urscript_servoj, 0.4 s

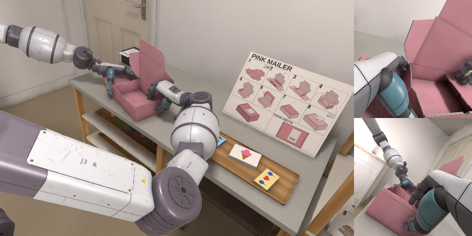R joints 74 39 -53 78 134 -58 -85, 765 -69 73, 4 66 -75, 6 75 66, 38, tips 21 20 154, 30 78 155, 6 79 155. L joints 91 53 -88 88 139 -17 -7, 786 135 36, -12 -81 -57, -99 15 -1, 119, tips 21 24 145, 30 -142 145, 5 -139 149. Torso joints 418. Base. Camera 135 -665 641, 64 47 -60, 64 -76 9
servoj([1.2926, 0.6748, -0.9222, 1.3617, 2.3387, -1.0061, -1.4759]) # right
rq_move(173) # right
set_thumb([0.021, 0.020, 0.154]) # right
set_index([0.030, 0.078, 0.155]) # right
set_middle([0.006, 0.079, 0.155]) # right
servoj([1.5823, 0.9218, -1.5372, 1.5408, 2.4285, -0.2979, -0.1145]) # left
rq_move(0) # left
set_thumb([0.021, 0.024, 0.145]) # left
set_index([0.030, -0.142, 0.145]) # left
set_middle([0.005, -0.139, 0.149]) # left
set_torso([0.418])
set_base([0.000, 0.000, 0.0000])

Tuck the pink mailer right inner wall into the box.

servoj([1.3335, 0.7392, -1.0069, 1.4841, 2.2275, -0.8202, -1.3120]) # right
rq_move(180) # right
set_thumb([0.021, 0.022, 0.154]) # right
set_index([0.030, 0.077, 0.154]) # right
servoj([1.5906, 0.9180, -1.5441, 1.5374, 2.4277, -0.3126, -0.1086]) # left
set_thumb([0.021, 0.019, 0.146]) # left
set_index([0.029, -0.140, 0.146]) # left
set_middle([0.007, -0.132, 0.152]) # left
set_torso([0.417])
set_base([0.000, 0.000, -0.0001])
